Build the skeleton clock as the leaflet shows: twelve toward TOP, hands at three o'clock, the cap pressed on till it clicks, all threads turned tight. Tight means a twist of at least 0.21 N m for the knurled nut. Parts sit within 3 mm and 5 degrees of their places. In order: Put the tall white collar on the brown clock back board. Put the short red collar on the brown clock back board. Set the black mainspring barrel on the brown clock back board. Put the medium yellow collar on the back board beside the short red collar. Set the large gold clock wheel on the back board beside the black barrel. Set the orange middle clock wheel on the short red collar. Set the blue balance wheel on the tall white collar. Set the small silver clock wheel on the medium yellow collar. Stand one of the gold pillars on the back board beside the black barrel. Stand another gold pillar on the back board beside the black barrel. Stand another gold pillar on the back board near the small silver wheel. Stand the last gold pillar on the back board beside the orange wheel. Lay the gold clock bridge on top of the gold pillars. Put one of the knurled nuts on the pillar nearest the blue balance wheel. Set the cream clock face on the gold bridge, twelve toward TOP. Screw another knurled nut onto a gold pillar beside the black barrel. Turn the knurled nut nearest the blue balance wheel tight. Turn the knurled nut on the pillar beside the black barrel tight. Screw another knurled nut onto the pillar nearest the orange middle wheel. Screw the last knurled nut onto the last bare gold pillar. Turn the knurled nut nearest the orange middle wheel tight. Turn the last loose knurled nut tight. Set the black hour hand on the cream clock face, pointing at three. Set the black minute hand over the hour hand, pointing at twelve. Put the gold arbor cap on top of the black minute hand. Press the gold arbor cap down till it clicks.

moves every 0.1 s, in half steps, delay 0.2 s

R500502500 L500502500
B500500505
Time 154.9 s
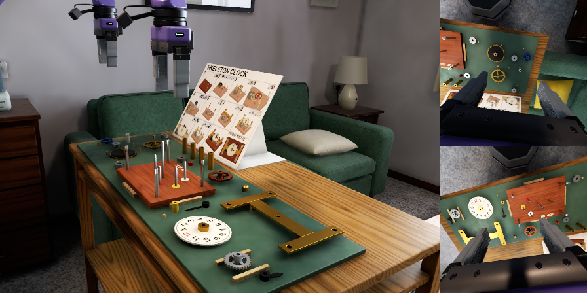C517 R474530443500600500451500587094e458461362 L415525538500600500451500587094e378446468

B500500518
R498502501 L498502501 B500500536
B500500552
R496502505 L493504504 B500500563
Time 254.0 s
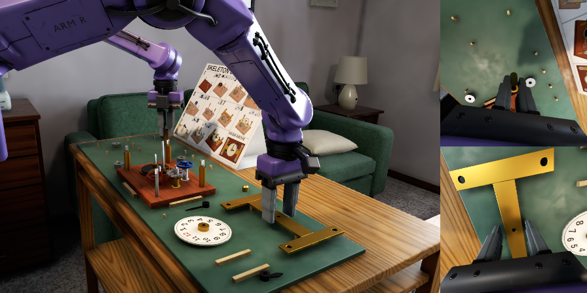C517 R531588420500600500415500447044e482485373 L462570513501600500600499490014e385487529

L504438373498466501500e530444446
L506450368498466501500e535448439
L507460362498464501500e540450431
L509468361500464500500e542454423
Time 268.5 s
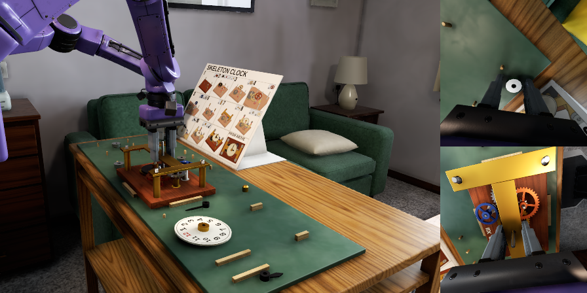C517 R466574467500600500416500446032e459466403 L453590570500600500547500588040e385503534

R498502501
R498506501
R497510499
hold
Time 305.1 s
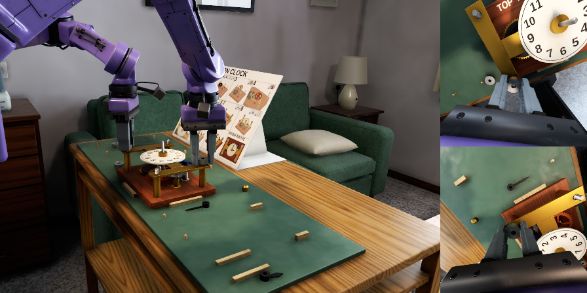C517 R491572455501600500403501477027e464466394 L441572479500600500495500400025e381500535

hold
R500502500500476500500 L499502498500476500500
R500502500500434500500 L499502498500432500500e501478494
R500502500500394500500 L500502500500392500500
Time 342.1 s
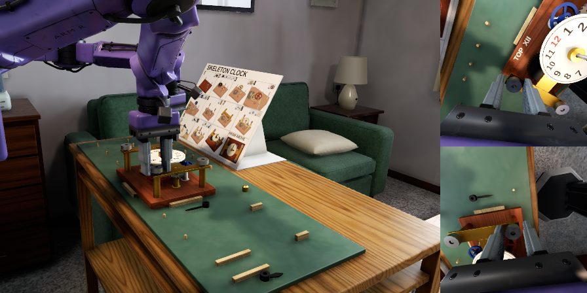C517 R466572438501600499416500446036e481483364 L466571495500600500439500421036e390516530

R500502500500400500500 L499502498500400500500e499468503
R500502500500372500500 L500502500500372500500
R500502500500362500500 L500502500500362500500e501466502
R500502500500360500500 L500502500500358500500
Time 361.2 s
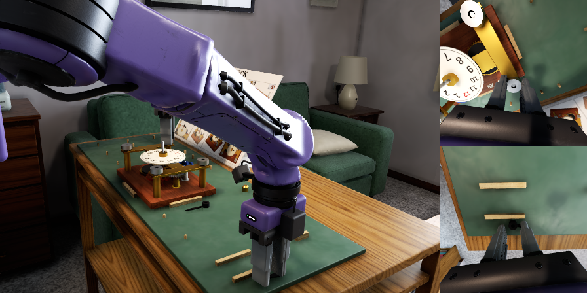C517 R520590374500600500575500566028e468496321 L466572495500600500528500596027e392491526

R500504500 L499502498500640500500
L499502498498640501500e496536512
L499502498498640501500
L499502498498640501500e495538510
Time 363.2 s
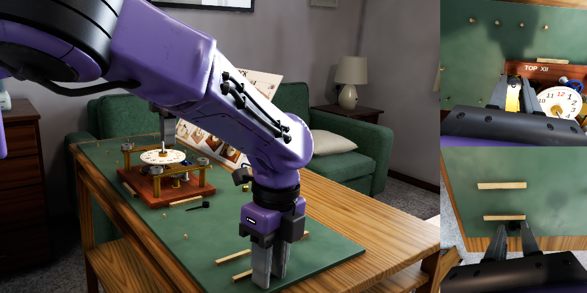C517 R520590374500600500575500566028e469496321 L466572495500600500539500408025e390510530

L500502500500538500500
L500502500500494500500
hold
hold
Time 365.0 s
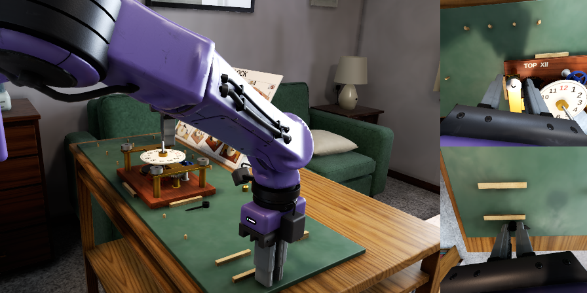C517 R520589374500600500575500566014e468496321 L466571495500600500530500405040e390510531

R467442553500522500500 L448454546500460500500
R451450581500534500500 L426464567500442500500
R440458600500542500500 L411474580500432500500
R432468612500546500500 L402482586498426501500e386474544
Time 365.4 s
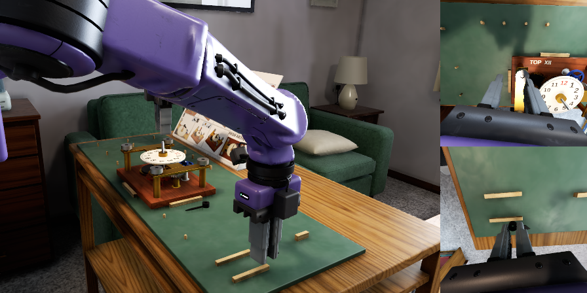C517 R516580381500600500581500559014e468493321 L459563500500600501547500412040e383505535

R432472615500548500500 L402484586498424501500e386484537
R432472615501548502500 L406486581500428500500
R432472615503548501500 L416488573501434502500
R430472616503548501500 L431492559501446502500
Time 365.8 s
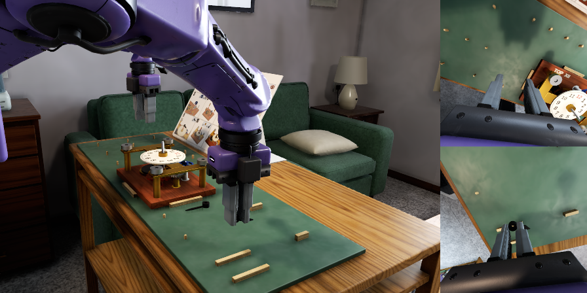C517 R505575399500600499594500535014e472487330 L444560514501600500578499438040e364502542

R430472616503548501500 L450494545499460503500
R432472615503548501500 L469498526498476501500
R432472615501548502500 L485500514
R432472615501548502500
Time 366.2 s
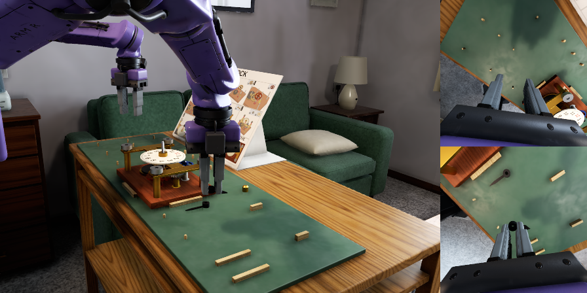C517 R494570417500600500600500509014e476481343 L434559522500600500592500460040e353501543

R432472615500548500500
R433472616502548499500
R431472617502548499500
R431472617503548501500
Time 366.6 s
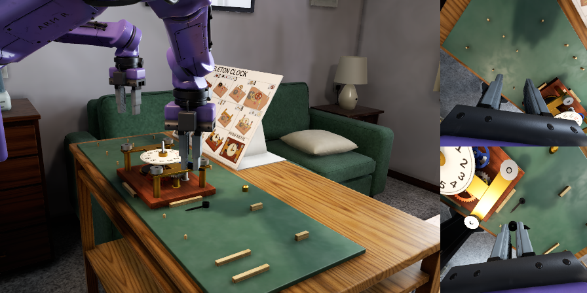C517 R483565436500600499598500482014e478477359 L433558523500600500592500462040e352501543

R432472615503548501500
R435476608503546501500
R442484597503542501500
R455496577503532501500
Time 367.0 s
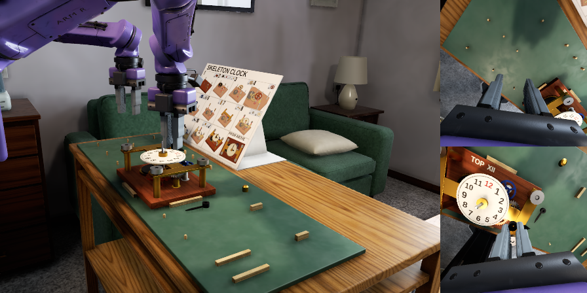C517 R472560454500600500590500456014e477475376 L433558523500600500592500462040e352501543

R470504554502522499500
R484508531500512500500
R492506514500506500500
hold
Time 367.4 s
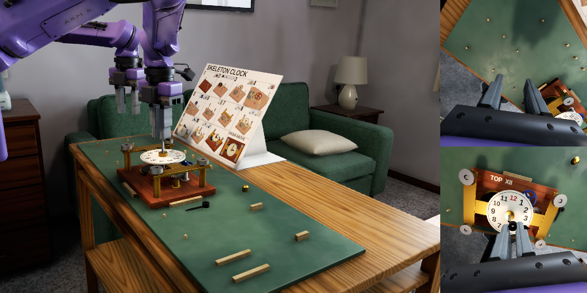C517 R465560465500600500582500443014e475476387 L433559523500600500592500462040e352501543

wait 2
R500504500
R500508500500502500500
R500510500
R500510500
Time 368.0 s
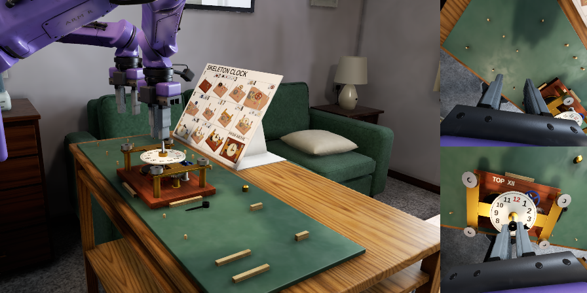C517 R465560465500600500582500442014e475476387 L433558523500600500592500462040e352501543

R499510498
R499510498
R499512498
R500512500
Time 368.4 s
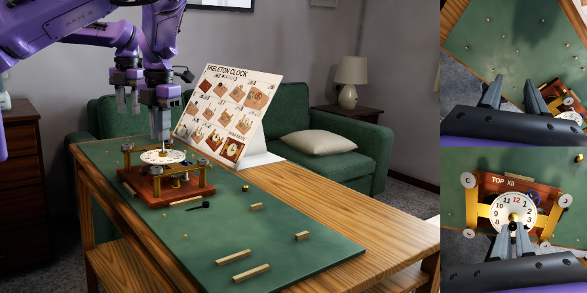C517 R465561465500600500581500441014e475477388 L433558523500600500592500462040e352501543

R500512500
R500514500
R500516500
R500516500
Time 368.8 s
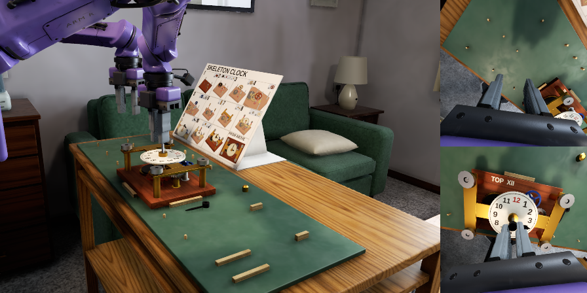C517 R465563465500600500581500441014e475477388 L433558523500600500592500462040e352501543

R500516500
R500516500
R500518500
R500518500
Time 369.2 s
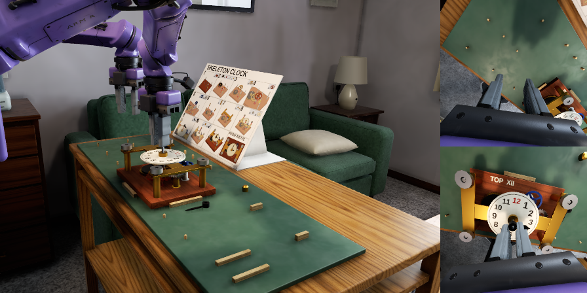C517 R465565465500600500581500441014e475479389 L433558523500600500592500462040e352501543

R500518500
R500518500
R500514500
hold
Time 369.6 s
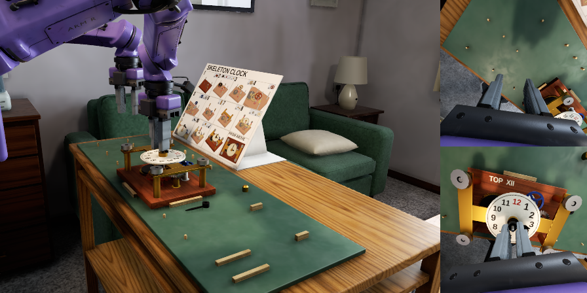C517 R465568465500600500581500442014e476480389 L433558523500600500592500462040e352501543

hold
hold
R500504500500500500514
hold
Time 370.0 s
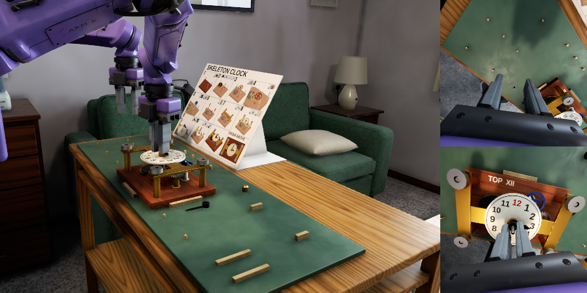C517 R465569465500600500581500441014e476480390 L433558523500600500592500462040e352501543

hold
hold
R499498498
R501482497e493480493
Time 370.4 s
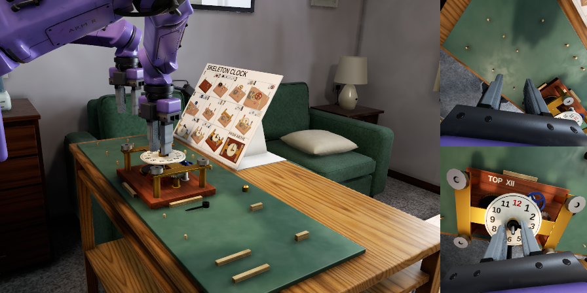C517 R465569465500600500581500441028e476480390 L433558523500600500592500462040e352501543

R504462495500496500500
R517444482500486500500
R533442466500474500500
R555466445500458500500
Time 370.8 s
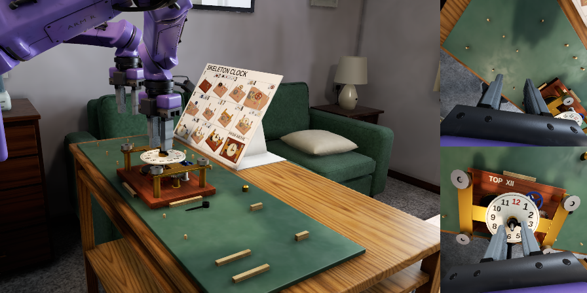C517 R466564464500600500582500443028e475477388 L433559523500600500592500462040e352501543

R574500426500444500500
R585528417500436500500
R588544413500434500500
R583556417500436500500
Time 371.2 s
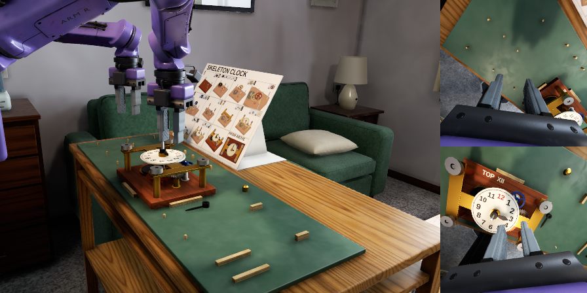C517 R474560456500600500593500463028e477476379 L433558523500600500592500462040e352501543

R577566422498440501500
R563580438498452501500
R547590455499464498500
R531592470499476498500
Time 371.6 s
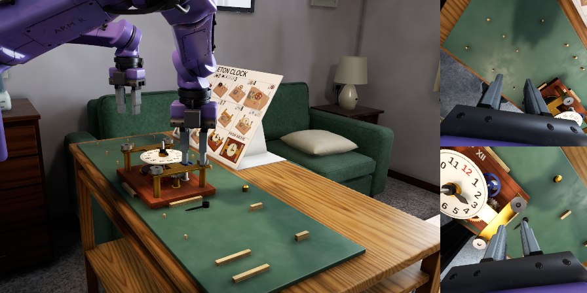C517 R489571442499600500600501501028e481482366 L433558523500600500592500462040e352501543

R519584481499486498500
R510570489500492500500
R506558494
R502542496
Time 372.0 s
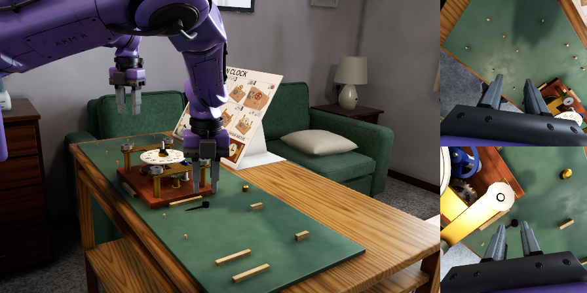C517 R494585437500600500599500512028e483488366 L433558523500600500592500462040e352501543

R500528500
R500516500
hold
hold
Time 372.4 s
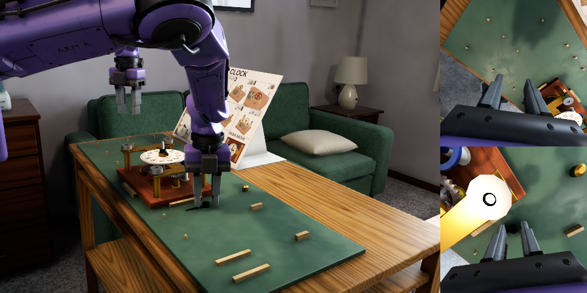C517 R494590437500600500599500513028e484491367 L433558523500600500592500462040e352501543

hold
R500502500500500500472
hold
hold
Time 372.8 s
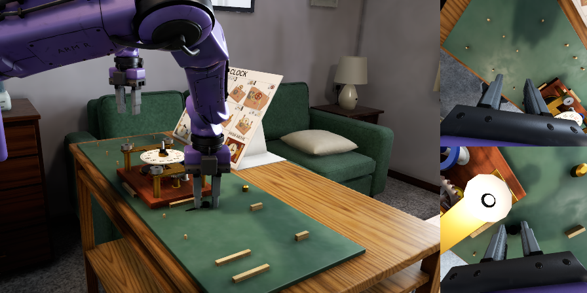C517 R494590437500600500599500513019e484491367 L433558523500600500592500462040e352501543

hold
R500498500
R498482501500506500500
R496460505500514500500
R490436511500530500500
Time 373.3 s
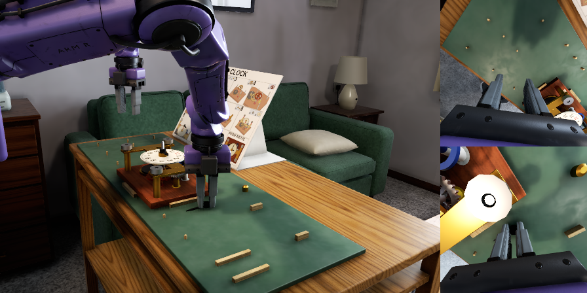C517 R494590437500600500599500513014e484491367 L433559523500600500592500462040e352501543

R484418517500546500500
R479408520500562500500
R477408524500574500500
R471428529500588500500
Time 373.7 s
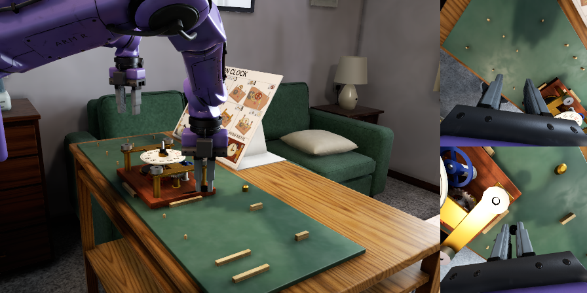C517 R492577439500600500600500490014e482485365 L433558523500600500592500462040e352501543

R469452533498600501500e486466523
R466470537498610501500
R466480540500614500500
R465484538500616500500
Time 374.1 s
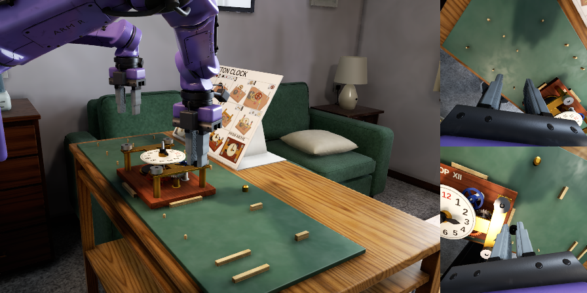C517 R487567444500600500581500441014e480480368 L433558523500600500592500462040e352501543

R463486539500616500500
R463484539500616500500
R465484538500616500500
R465484538500616500500
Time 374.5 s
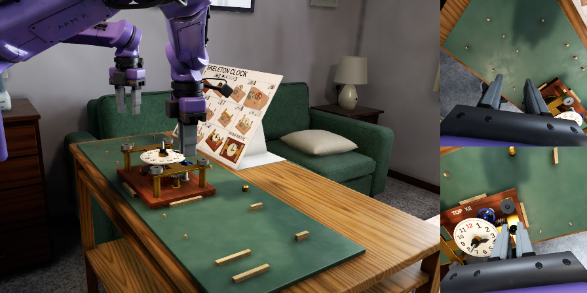C517 R481564451500600500528500404014e479478374 L433558523500600500592500462040e352501543

R465484538500616500500
R465486538500616500500
R463486539502616499500e483482537
R463486539502616499500e480480536
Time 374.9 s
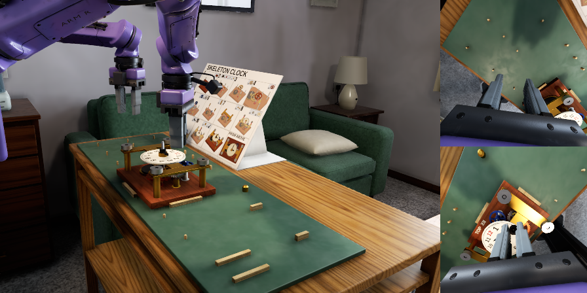C517 R475561457500600499464500407014e477476379 L433558523500600500592500462040e352501543

R465486538500616500500
R467492534501608502500
R470498532501598502500
R478506525500576500500
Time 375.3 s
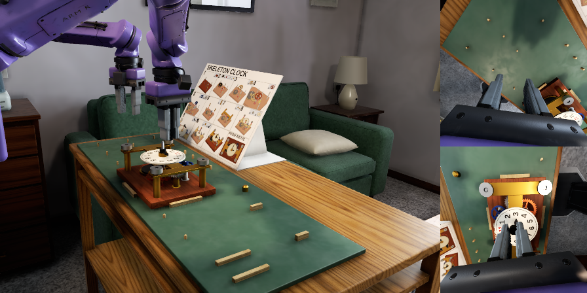C517 R469559463500600499415500447014e474474386 L433558523500600500592500462040e352501543

R483510518500556500500
R489510509500532500500
hold
hold
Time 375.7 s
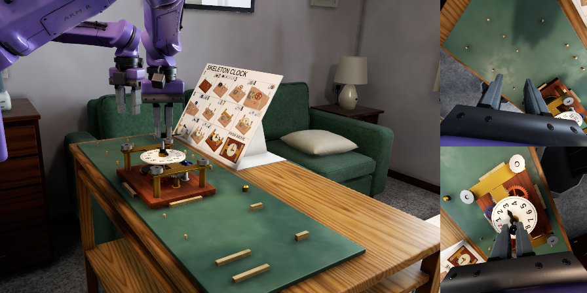C517 R466560467500600500402500481014e473474389 L433558523500600500592500462040e352501543

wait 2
R500504500
R500508500
R502510499
R502512499
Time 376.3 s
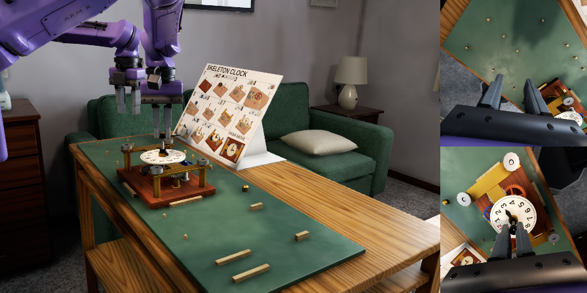C517 R466560467500600500401500483014e473474390 L433558523500600500592500462040e352501543

R500512500
R500510500
R500510500
R500510500
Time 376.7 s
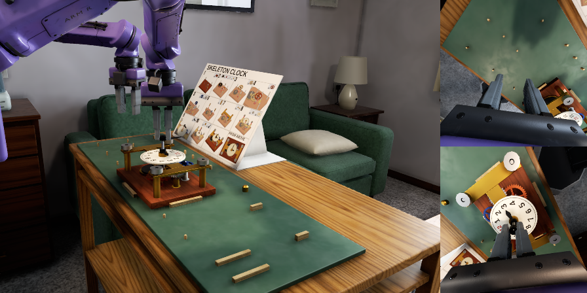C517 R466561467500600500401500483014e473475390 L433558523500600500592500462040e352501543

R500512500
R500512500
R500512500
R500514500
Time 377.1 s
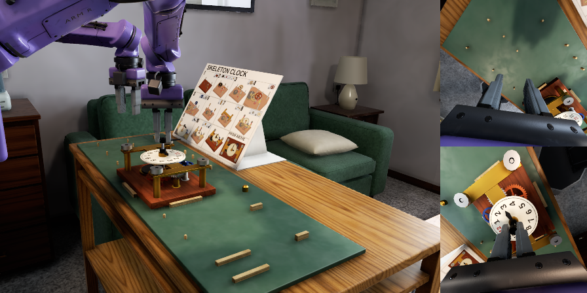C517 R466563467500600500401500483014e473476390 L433558523500600500592500462040e352501543

R500514500
R500514500
R500514500
R500514500
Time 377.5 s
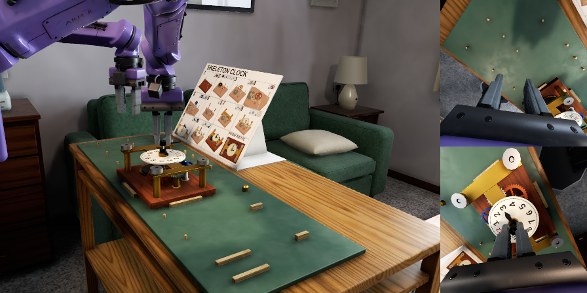C517 R466565467500600500401500483014e474477391 L433558523500600500592500462040e352501543

R500512500
hold
hold
hold
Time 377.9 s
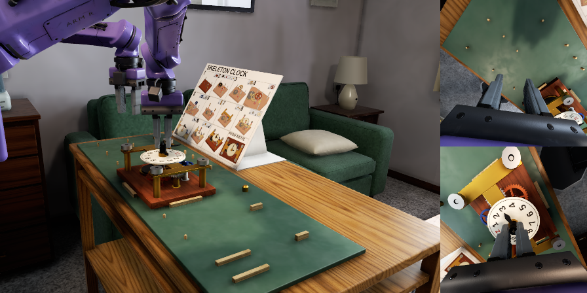C517 R466566467500600500401500483014e474477391 L433558523500600500592500462040e352501543

R500504500500500500513
hold
hold
hold
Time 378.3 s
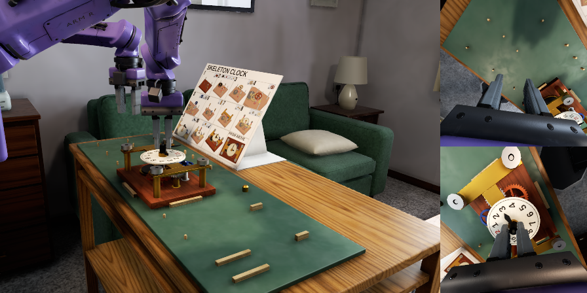C517 R466567467500600500401500483027e474478391 L433558523500600500592500462040e352501543

R502498499
R503482498
R512464497
R541460494500498500500
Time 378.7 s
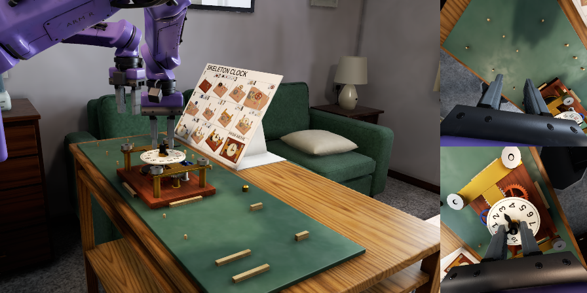C517 R466567467500600500401500483027e474477391 L433558523500600500592500462040e352501543

R573470488500496500500
R603494484500492500500
R621516480500490500500
R630532479500490500500
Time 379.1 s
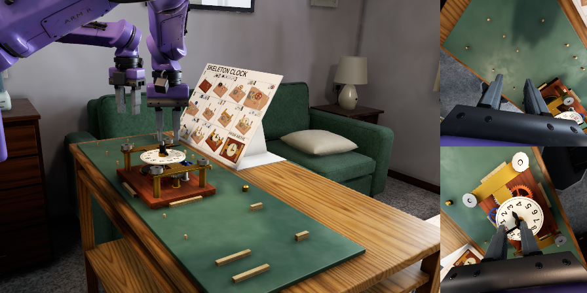C517 R473560466500600500402500482027e475476387 L433558523500600500592500462040e352501543

R632542478500490500500
R626556479499492498500
R617568480499492498500
R604578483501492497500
